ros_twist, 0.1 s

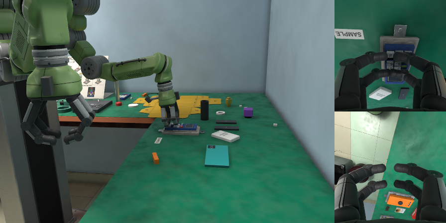R 450 -429 200, 0 0 -100, 90 44 0, 14, tips 18 -15 130, 18 15 130, -18 14 130, -18 -14 130. L 464 188 35, 16 4 -99, -18 98 1, 9, tips 18 12 131, 18 -12 131, -18 -6 129, -18 6 130. Base. Camera 820 -838 398, -33 90 -27, 94 34 -3

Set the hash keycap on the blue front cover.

right_twist: {linear: {x: 0.000, y: 0.000, z: 0.000}, angular: {x: 0.00, y: 0.00, z: 0.00}}
right_gripper: {position: 0.014}
right_thumb: {thumb_x: 0.000, thumb_y: 0.000, thumb_z: 0.000}
right_index: {index_x: 0.000, index_y: 0.000, index_z: 0.000}
right_middle: {middle_x: 0.000, middle_y: 0.000, middle_z: 0.000}
right_ring: {ring_x: 0.000, ring_y: 0.000, ring_z: 0.000}
left_twist: {linear: {x: 0.002, y: -0.001, z: -0.009}, angular: {x: 0.00, y: 0.00, z: 0.00}}
left_gripper: {position: 0.000}
left_thumb: {thumb_x: 0.000, thumb_y: 0.000, thumb_z: 0.000}
left_index: {index_x: 0.000, index_y: 0.000, index_z: 0.000}
left_middle: {middle_x: 0.000, middle_y: 0.000, middle_z: 0.000}
left_ring: {ring_x: 0.000, ring_y: 0.000, ring_z: 0.000}
cmd_vel: {linear: {x: 0.000, y: 0.000}, angular: {z: 0.00}}
